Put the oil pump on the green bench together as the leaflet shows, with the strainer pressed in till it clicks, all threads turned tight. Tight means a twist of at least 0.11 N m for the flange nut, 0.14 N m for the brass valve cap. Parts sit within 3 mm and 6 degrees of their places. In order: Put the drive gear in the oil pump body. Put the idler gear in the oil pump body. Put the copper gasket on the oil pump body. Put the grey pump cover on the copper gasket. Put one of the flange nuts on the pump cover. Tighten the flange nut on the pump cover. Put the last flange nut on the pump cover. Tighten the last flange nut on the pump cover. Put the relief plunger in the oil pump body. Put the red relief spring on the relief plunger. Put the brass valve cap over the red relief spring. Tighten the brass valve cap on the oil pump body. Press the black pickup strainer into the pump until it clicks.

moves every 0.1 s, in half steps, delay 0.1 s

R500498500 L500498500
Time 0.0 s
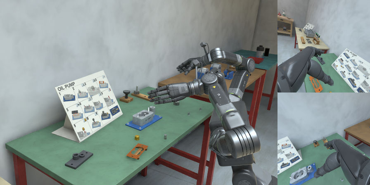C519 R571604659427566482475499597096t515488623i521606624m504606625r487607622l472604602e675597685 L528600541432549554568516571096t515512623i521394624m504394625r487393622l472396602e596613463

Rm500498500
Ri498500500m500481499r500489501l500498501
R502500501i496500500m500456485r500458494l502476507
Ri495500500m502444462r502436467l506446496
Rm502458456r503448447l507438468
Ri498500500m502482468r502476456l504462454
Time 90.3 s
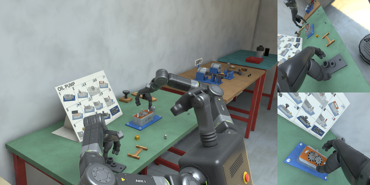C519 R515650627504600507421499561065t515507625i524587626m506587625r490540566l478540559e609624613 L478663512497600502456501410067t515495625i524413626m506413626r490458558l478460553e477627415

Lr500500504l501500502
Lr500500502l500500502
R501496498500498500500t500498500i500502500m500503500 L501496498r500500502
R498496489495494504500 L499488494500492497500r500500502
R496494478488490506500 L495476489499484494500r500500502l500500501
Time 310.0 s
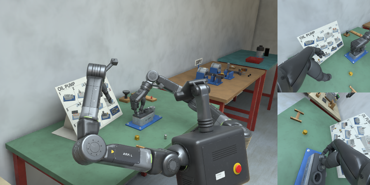C519 R507657616500600499422499438000t515536624i516558626m506544567r490540559l479540553e594639621 L467612551538587533566500425070t515496625i524411626m506411626r490460566l478461560e465626460

R503496500500528500500t504520492m500500497
R503496500500532500500m500500497r499501499l500501499e526488509
R504496501502534501500
R504496501502536501500
R503496500500536500500t505524490i504476489r500502499
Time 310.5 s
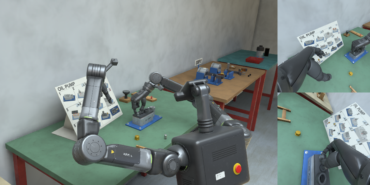C519 R507657616500600499408499460000t514536624i516558625m506545563r490542556l478541551e600637624 L466612551538587533566500425070t515496625i524411626m506411626r490460566l478461560e465626460

R504496501500536500500t506525489i505475488m500501499
R503496500500534500500t505521492i503479491
R503496500500534500500t506522491i504478490
R504496498500534500500t504520492i502480491
R505496496500536500500t506524490i500475488
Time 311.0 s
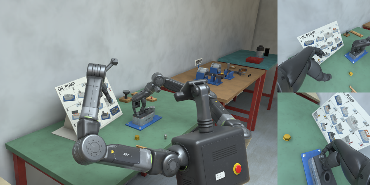C519 R507657617500600499400500491000t515536624i521557626m506546562r490543556l478542551e605634625 L467612551538587533566500425070t515496625i524411626m506411626r490460566l478461560e465626460

R504496501502530501500t505520492i504480492
R503496500500516500500t506524490i505476489
R503496500500506500500t505525489i504475488
Rt504520492i503480491e500494497
hold
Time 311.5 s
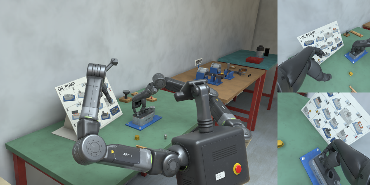C519 R507657617500600499401500511001t516536624i516558625m506546562r490543556l478542551e606631624 L467612551538587533566500425070t515496625i524411626m506411626r490460566l478461560e465626460

R504496498i504480492
R504496498500504500500
R504496498500518500500
R503496495500530500500t505524490i498475488
R503496495500534500500t508528487i497471484
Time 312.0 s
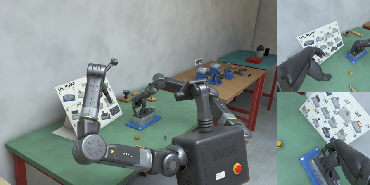C519 R507658617499600500401499517000t514537624i525556626m506546562r490543556l478542551e607630624 L467612551538587533566499425070t515496625i524411626m506411626r490460566l478461560e465626460

R502496497500536500500t511528487
R504496501500536500500t512526489i502474487
R504496501500530500500t511526489i503476489e495478489
R503496500500516500500t508522491i503479491
R504496498500506500500t505524490i503478490
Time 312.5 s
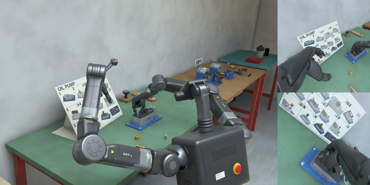C519 R507657617499600500411499545001t518536624i517557625m506546562r490543556l478542551e606625622 L466612551538587533566500425070t515496625i524411626m506411626r490460566l478461560e465626460

Rt502520492i503480492
Rt501521491i504479491
R502496497500498500500t500513495i502486495
R502496497500496500500t500502499i500497499
R502494497500494500500t500499500i500501500
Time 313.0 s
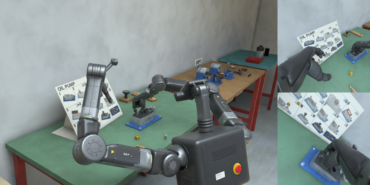C519 R507657617499600500412499548000t521536624i516558626m506546562r490543556l478542551e606624621 L467612551538587533566500425070t515496625i524411626m506411626r490460566l478461560e465626460

R503494500500488500500t500498500i500501500
R503492500500474500500t500498500i500501499
R503494500500450500500t500497500i500501499
R503494500500430500500t498495500i499504499m500499503r500498502l500499501
R502498501500420500500t497495500i500504499m500500504r500499504l501497503
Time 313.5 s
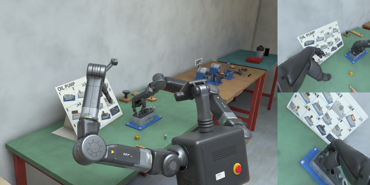C519 R507656616500600500404500528005t521534624i515562626m506546562r490543556l478542551e607627623 L466612551538587533566500425070t515496625i524411626m506411626r490460566l478461560e465626460

R502500501500418500500t496497500i500503500m500499505r500498507l500498505e473540503
R501504498500418500500t497499500m500499507l500499503
R502502497499432502500t497500500m500499505r500500504l500500502
R504502498499460502500m500501504r500500502l501500502
Ri500499500m500500502r500500502
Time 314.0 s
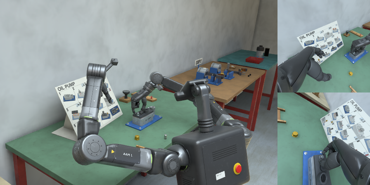C519 R507657616500600499408500461011t516529624i515566625m506544570r490541563l478539555e600637624 L466612551538587533566500425070t515496625i524411626m506411626r490460566l478461560e465626460

Rm500500502
Rm500500502r500500502l500500502
Rm500500502r500499501
Ri500499500r500499501l500500502
R502498501503500500500t500504500i500496500
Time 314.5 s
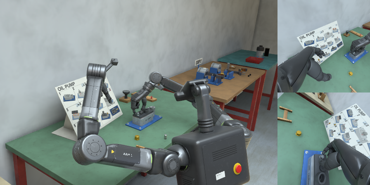C519 R507657616500600499411499455010t515529624i515565625m506544573r490541566l479539559e599638623 L467612551538587533566500425070t515496625i524411626m506411626r490460566l478461560e465626460

R502498501503502500500
R502496501i500495500
Rt500503500i500495500
Rt500503500i501495500
Ri500499500
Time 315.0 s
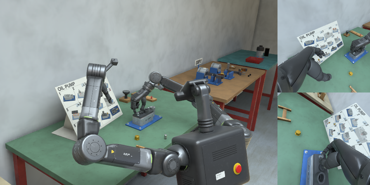C519 R507657617500600500410500456003t515533624i515560626m506544574r490540566l479539559e599637623 L466612551538587533566500425070t515496625i524411626m506411626r490460566l478461560e465626460

Rt500503499i501494498
Rt502520492i504478490m500500498r500500498l500500498
Rt504535483i507464480m500500497r500500497
Rt505540477i508459473m500500497l501500497
R504498498500502500500t507539478m500500497r500500497
R504498501502506501500t509539477m500500497r500500497l501501497
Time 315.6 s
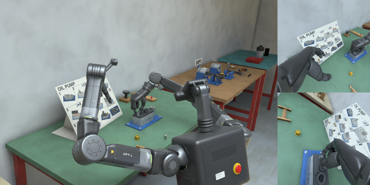C519 R507657617500600500410500456000t512537623i518557625m506544571r490540563l479539557e599637623 L466612551538587533566500425070t515496625i524411626m506411626r490460566l478461560e465626460

R503498502502512501500t511539477i508460474m500500497
R502496501500516500500m500500497r500500497l500500498
R502496501500522500500m500500497l500500498
R503498502500528500500t512538477m500500497r500501497l500500498
R503498502500530500500e516482502
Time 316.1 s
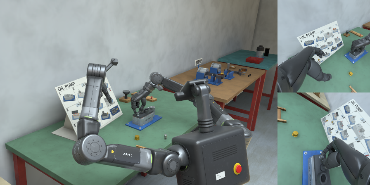C519 R507657616500600500406500467000t511537623i517557625m506544567r490540560l479540554e601637624 L467612551538587533566500425070t515496625i524411626m506411626r490460566l478461560e465626460

R503496502500532500500m500500497l500501498
R502496501500534500500t512538477m500501498r499501498
R503496502500536500500
R503496502502534501500t512539477i508461475m500501499r500501499l500501499
R502498501503534500500
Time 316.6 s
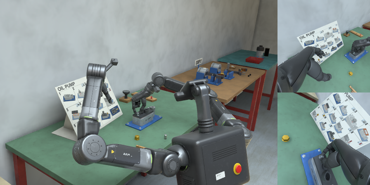C519 R507657617500600500400500495000t513537623i517557625m506545563r490541556l478541551e605632624 L467612551538587533566500425070t515496625i524411626m506411626r490460566l478461560e465626460

R503496500500524500500r500502499
R503496500500510500500
Rt508535481i508465480
Rt506528487i506472486m500500498r500501499l500501499
Rt504521491i504479491
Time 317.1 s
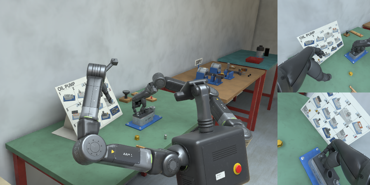C519 R507657617500600500401500512000t518536623i516557625m507545563r490543556l478542551e606630624 L467612551538587533566500425070t515496625i524411626m506411626r490460566l478461560e465626460

Rt501518493i503482493m500500499
R502496497m500500501
R502496494
hold
Rt500520492i504479491r499499501l500499501
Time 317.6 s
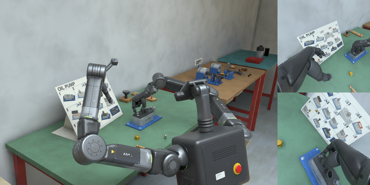C519 R507657617500600501401500512001t519536624i516558625m507545562r490544555l478543550e606630624 L467612551538587533566500425070t515496625i524411626m506411626r490460566l478461560e465626460

Rt501524490i505474488
Rt501529487i506470485
Rt501518493i504481492
Rt500503499i500497499r500501499
R502496497500498500500t501499500i499501500l500501499
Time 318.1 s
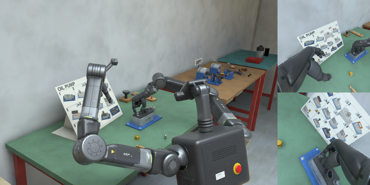C519 R507657617500600501401500512001t518536624i518558626m507545562r489543556l477542551e606630624 L467612551538587533566500425070t515496625i524411626m506411626r490460566l478461560e465626460

R501496496500496500500t502499500i498502500
R502496497500500500500t502498500i499502500
R503498500500512500500i499502500
R504500501500516500500t500497500i499503500
R503500500500510500500
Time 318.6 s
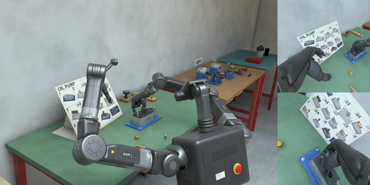C519 R507657616500600501401500515006t519532624i516561626m507546562r490544555l477543550e606629624 L466612551538587533566500425070t515496625i524411626m506411626r490460566l478461560e465626460

R503498500500504500500t499498500i500503500m500500502r500499502l500500501
Rt498499500m500499503r501498506l501497503
Rt497499500m500498507r500498504l501498505
Rm500499504r500498506l501498506
Rm500499507r500500504l501499503
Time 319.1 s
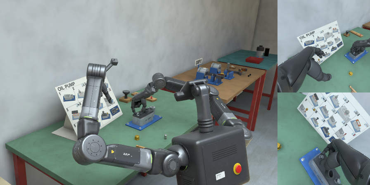C519 R507657616501600501402500519009t517530624i515565626m507544567r490541559l478540554e606629623 L466612551538587533566500425070t515496625i524411626m506411626r490460566l478461560e465626460

R504498501r500500504l500500502
Rm499500505r500500502l501500502
Rt499499501r500500502
R503498500
Rm500500501r500500502l500500502
Rt500503500i500498500r500499501l500499502
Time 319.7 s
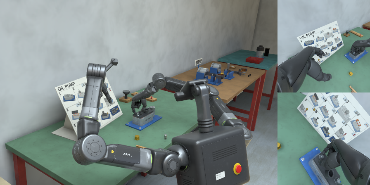C519 R507657617501600501402500518010t515528625i516565626m506543574r490541565l479540558e606629623 L467612551538587533566500425070t515496625i524411626m506411626r490460566l478461560e465626460

Rt500507500i500494500r500499501
R503498500499502502500
Rt499506500i500494500
R503498500499500502500t500506500i501495500
Rt501514495i502486495m500500499r500500499l501500499
R503500500500500500500t504530486i506470485m500500497r500500497l501500497
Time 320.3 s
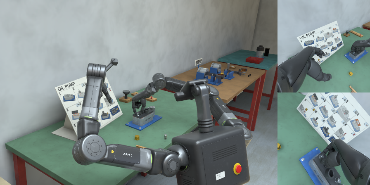C519 R507657617500600500402500519002t515535625i516560626m506543574r490540566l478539560e607629624 L467612551538587533566500425070t515496625i524411626m506411626r490460566l478461560e465626460

Rt506543474i509459473
R503498500i509460473m500500497r500500497l501500497
Rt507543474i510459473m500500497r500500497l501500497
Ri509459473m500500497
R503496500500502500500m500500497r500500497l500500498
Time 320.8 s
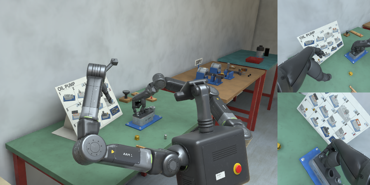C519 R507657617500600500402500519000t515537624i516558625m506544570r490540562l479539556e607629624 L467612551538587533566500425070t515496625i524411626m506411626r490460566l478461560e465626460

R502496501500506500500m500500497r500500497l500500498
R500496500500512500500
R501496498500516500500t507542475m500500497r500501498l500501498e500482493
R503496500500522500500
R503496500500526500500m500500497r500501498
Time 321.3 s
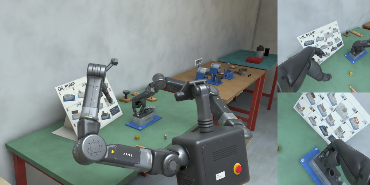C519 R507657617500600500403500526000t515537624i516558625m506544566r490540558l479539553e607627623 L467612551538587533566500425070t515496625i524411626m506411626r490460566l478461560e465626460

R502498501500532500500
R502496501500534500500m500501498r499501499l500501499
R503496500502536501500
R502496501502536501500
R502496501500536500500r500502499l500501500
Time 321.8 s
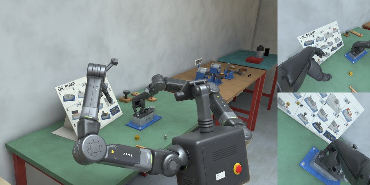C519 R507657617500600500414500552000t514537624i516558625m506545563r490541557l478541551e606623621 L467612551538587533566500425070t515496625i524411626m506411626r490460566l478461560e465626460

R502496501500536500500
R502496501500536500500
R502496501500536500500e480480480
R503496502500536500500
R503496502501536498500t510542475
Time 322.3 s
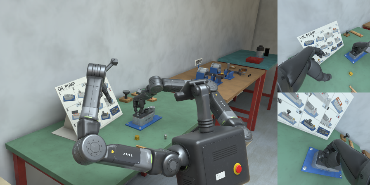C519 R507657616499600500435500576000t513537624i516558625m506545563r490543556l478542551e601618617 L467612551538587533566500425070t515496625i524411626m506411626r490460566l478461560e465626460

R503496502501536498500
R503496502500536500500
R503496502500524500500
hold
R503496502500504500500
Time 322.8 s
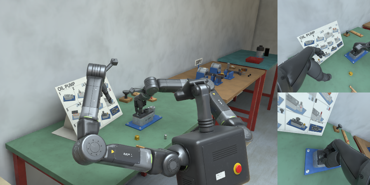C519 R507657616500600500459500591000t513537624i516558625m506545563r490543556l478542551e596615612 L466612551538587533566500425070t515496625i524411626m506411626r490460566l478461560e465626460

Rt511542474
hold
hold
R502496501500510500500
R502496501500524500500
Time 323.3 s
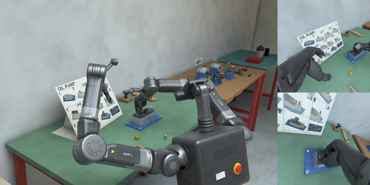C519 R508657616500600500461500592000t515537624i516558625m506545563r490543556l478542551e595615612 L467612551538587533566500425070t515496625i524411626m506411626r490460566l478461560e465626460

R502496501500532500500e471488475
R502496501500536500500
R502496501500536500500
R502496501500534500500
R503496502500524500500
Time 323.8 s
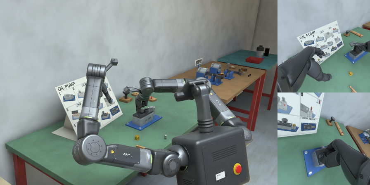C519 R508657616500600500486500599000t515537624i516558625m506545563r490543556l478542551e590613607 L466612551538587533566500425070t515496625i524411626m506411626r490460566l478461560e465626460

hold
hold
R502496504500514500500
R500496503500528500500
R502498501500534500500
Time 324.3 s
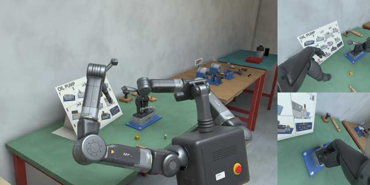C519 R508657616500600500499500600000t516537624i516558625m506545563r490543556l478542551e587614605 L467612551538587533566500425070t515496625i524411626m506411626r490460566l478461560e465626460

R502498501500532500500
R503496502500520500500
hold
hold
R502496504500498500500t507534483i506467482
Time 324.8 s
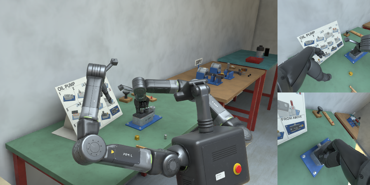C519 R508657616500600500520500598000t515537624i516558625m506545563r490543556l478542551e582615601 L466612551538587533566500425070t515496625i524411626m506411626r490460566l478461560e465626460

R502496504500496500500t503512496i502488496
R502496504500490500500t500499500i500501500
R503494502502478501500i500502500
R502492501500446500500t500500499i499503500e546490528
R503492500500414500500t500500499i499503500e567496548
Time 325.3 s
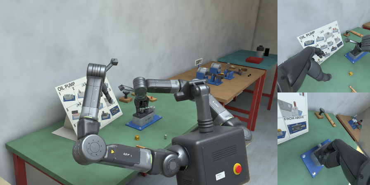C519 R507657617500600500512500599004t515533625i516559625m506545563r490543556l478542551e583614603 L466612551538587533566500425070t515496625i524411626m506411626r490460566l478461560e465626460

R504492501500396500500t500495499i499505500m500500502r500499501l500499501e576510559
R504496501500392500500t500494500r500500503l500500503e576528562
R503498500499392502500t500495500m500499507r500499504l500499504
R501500498499392502500t500499500m500499504r500497504l501497504
R501498498499392502500m500499507r500498506l501498505e536558543
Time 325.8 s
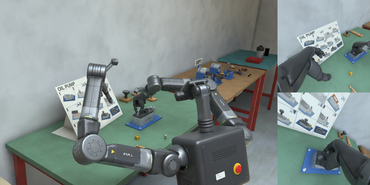C519 R507656617500600500432500574012t515528624i515564625m506544566r490542559l478541554e601618617 L467612551538587533566500425070t515496625i524411626m506411626r490460566l478461560e465626460

R503498500500390500500m500500505r500500504
R503498500500390500500t500501500m500500505r500500504
R503502500499392502500l500500502
R500504500499394502500
R501504498499400502500r500500501e438532483
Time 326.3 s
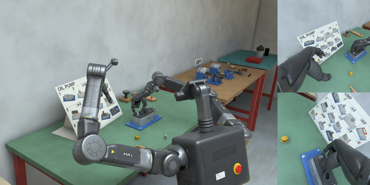C519 R507656617501600500401501486010t515529624i515565626m506543574r490540565l479539559e604633624 L467612551538587533566500425070t515496625i524411626m506411626r490460566l478461560e465626460

R502502497499436502500
R503498500500474500500
R504498501
hold
Rt499501500i500497500
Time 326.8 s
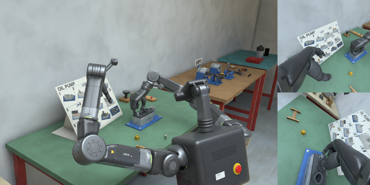C519 R507657616500600500419500442010t516529624i515565626m506543574r490540566l478539560e595637622 L467612551538587533566500425070t515496625i524411626m506411626r490460566l478461560e465626460

R503500502502502501500t499503500i500495500
R503500502502504501500t499503500i500495500
Rt499503500i501494500
Rt499503501i500499500
Rt499503500
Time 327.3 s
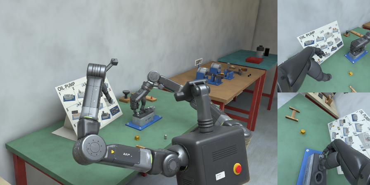C519 R507657617500600500418500443004t516533624i515561626m506544574r490540566l478539560e596637622 L467612551538587533566500425070t515496625i524411626m506411626r490460566l478461560e465626460

Rt499504500
Rt500501499i501497499
Rt501517494i503480493m500500499r500500499l501500498
Rt504532485i507466483m500500497r500500497l501500497
Rt506541476i510457473
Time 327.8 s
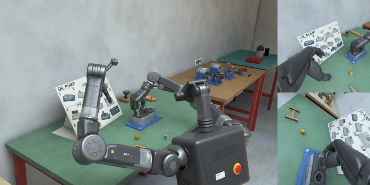C519 R507657617500600500418500443000t515536624i516559626m506544573r490540566l479539559e596638622 L466612551538587533566500425070t515496625i524411626m506411626r490460566l478461560e465626460

R506498499500504500500t506541476m500500497r500500497l501500497
R506498499500508500500m500500497r500500497
R504498498500512500500m500500497l501500498
R504498498500516500500m500500497r500500497l500500498
R503496500500522500500t506537479i509461476m500500497l500500498
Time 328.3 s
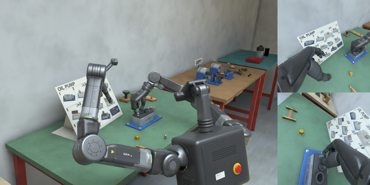C519 R507657617500600500414500449000t514538623i516559625m507544569r490540561l480539555e597638623 L467612551538587533566500425070t515496625i524411626m506411626r490460566l478461560e465626460

R503496500500526500500t506530485i507467482m500500497r500500497l500500498
R503498500502530501500t505524489i505473487m500500497r500501497l500501498
R504498501502532501500t505521492i504477490m500500497l500501498
R504496501500532500500t505519493i503479491m500500497
R504498501500532500500t506521492i503477490m500501498r499501499l500501499e514482500
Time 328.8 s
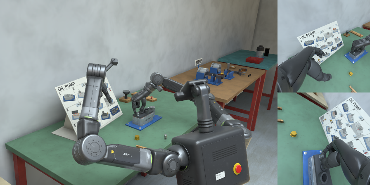C519 R507657617499600500404500472000t513537624i518558626m507544564r491541557l479540552e602636624 L467612551538587533566500425070t515496625i524411626m506411626r490460566l478461560e465626460

R504498501500532500500t507526489i504473487
R504496501500530500500t507531485i506470484r499501499
R503498500500520500500t507534482i507466481r500502499l500501500
Rt508537479i508462477
Rt508537480i507463478
